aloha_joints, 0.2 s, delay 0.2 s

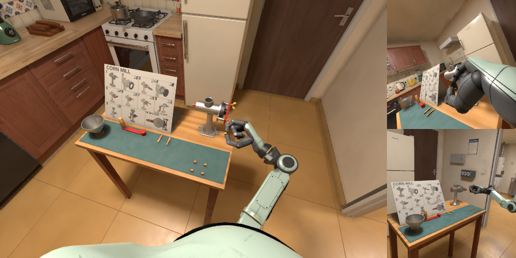R joints 10 16 91 90 -85 -14, 579 180 158, -29 91 -29, 81 40 43, 1, tips 23 41 129, 25 68 131, 8 54 75, -13 51 67. Torso joints 585. Base. Head 31 49. Camera 97 41 739, 56 34 -75, 52 -85 0
[0.167, 0.273, 1.591, 1.566, -1.479, -0.251, 0.01, 0.023, 0.041, 0.129, 0.025, 0.068, 0.131, 0.008, 0.054, 0.075, -0.013, 0.051, 0.067, 0.585, 0.000, 0.000, 0.000, 0.549, 0.851]

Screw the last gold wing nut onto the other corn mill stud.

[0.160, 0.361, 1.335, 1.728, -1.363, -0.248, 0.00, 0.025, 0.051, 0.124, 0.027, 0.057, 0.124, 0.008, 0.054, 0.076, -0.013, 0.051, 0.067, 0.585, 0.000, 0.000, 0.000, 0.547, 0.852]
